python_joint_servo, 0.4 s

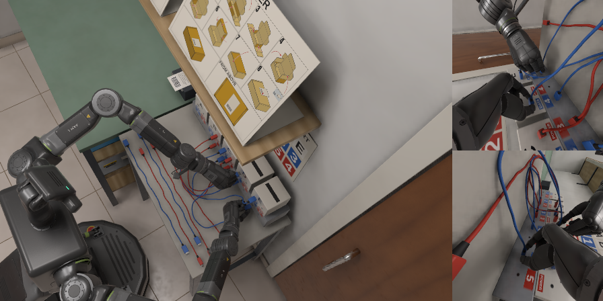R joints 110 50 -123 93 51 2 -24, 663 -199 46, 85 1 -52, 1 100 4, 5, tips 14 31 125, 15 59 127, 7 44 65, -10 42 58, -22 41 53. L joints 118 11 -116 82 52 -20 1, 664 -89 127, 81 -1 -59, 1 100 0, 5, tips 15 -32 125, 15 -61 126, 7 -44 65, -10 -42 57, -21 -41 52. Torso joints 182. Base. Camera 269 -489 1544, 27 32 -91, 86 -50 8
right.servo_j([1.916, 0.881, -2.139, 1.628, 0.891, 0.039, -0.423])
right.gripper.move(0.005)
right.move_thumb(0.014, 0.031, 0.125)
right.move_index(0.015, 0.059, 0.127)
right.move_middle(0.007, 0.044, 0.065)
right.move_ring(-0.010, 0.042, 0.058)
right.move_little(-0.022, 0.041, 0.053)
left.servo_j([2.051, 0.193, -2.032, 1.434, 0.914, -0.347, 0.022])
left.gripper.move(0.005)
left.move_thumb(0.015, -0.032, 0.125)
left.move_index(0.015, -0.061, 0.126)
left.move_middle(0.007, -0.044, 0.065)
left.move_ring(-0.010, -0.042, 0.057)
left.move_little(-0.021, -0.041, 0.052)
torso.move(0.182)
base.move(0.000, 0.000, 0.000)

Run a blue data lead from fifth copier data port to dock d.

right.servo_j([1.934, 0.856, -2.173, 1.599, 0.899, 0.063, -0.404])
right.gripper.move(0.000)
right.move_thumb(0.016, 0.049, 0.120)
right.move_index(0.019, 0.041, 0.120)
right.move_middle(0.007, 0.045, 0.063)
right.move_ring(-0.010, 0.043, 0.056)
right.move_little(-0.022, 0.042, 0.052)
left.servo_j([2.055, 0.180, -2.049, 1.405, 0.943, -0.324, 0.004])
left.gripper.move(0.000)
left.move_thumb(0.016, -0.042, 0.122)
left.move_index(0.017, -0.050, 0.123)
left.move_middle(0.007, -0.044, 0.064)
left.move_ring(-0.011, -0.042, 0.057)
